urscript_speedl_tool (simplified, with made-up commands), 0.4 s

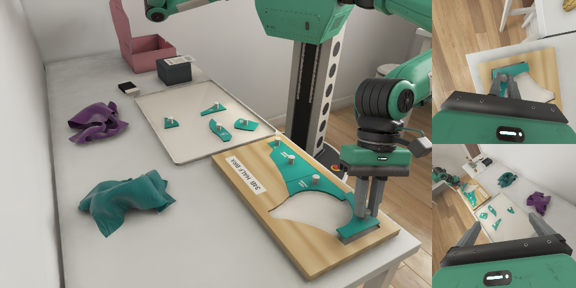R -132 119 1084, -4 64 -77, -99 7 10, 110. L 269 444 422, -7 93 -36, -99 -10 -6, 15. Base. Camera 501, -2 56 83, 100 3 0

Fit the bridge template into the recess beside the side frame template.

right: speedl(in_tool([0.000, 0.000, 0.000, 0.00, 0.00, 0.00]), a=5)
right: rq_move(0)
left: speedl(in_tool([-0.005, -0.006, 0.025, 0.01, 0.01, -0.02]), a=5)
left: rq_move(237)
set_base([0.000, 0.000, 0.000])
